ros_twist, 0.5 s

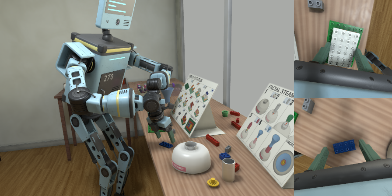R 576 -276 40, 13 35 -93, 94 -33 0, 79. L 440 -86 46, 9 -19 -98, -90 -44 0, 62. Base. Camera 971 -1171 478, -46 86 -24, 89 46 -7

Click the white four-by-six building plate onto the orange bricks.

right_twist: {linear: {x: 0.000, y: 0.000, z: 0.000}, angular: {x: 0.00, y: 0.00, z: 0.00}}
right_gripper: {position: 0.079}
left_twist: {linear: {x: 0.001, y: -0.001, z: -0.013}, angular: {x: 0.02, y: -0.02, z: 0.00}}
left_gripper: {position: 0.053}
cmd_vel: {linear: {x: 0.000, y: 0.000}, angular: {z: 0.000}}
